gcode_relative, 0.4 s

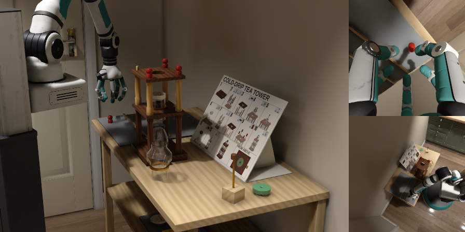R 466 252 127, -1 -1 -100, 41 91 -1, 55, tips 0 -36 146, 34 -11 146, 21 29 146, -21 29 147, -34 -11 146. Base. Camera -580 -1522 715, 59 75 -31, 79 -62 0

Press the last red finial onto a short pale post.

G91 G1 X-1.5 Y13.1 Z-54.0 A-0.1 B-0.2 C2.9 S55.7
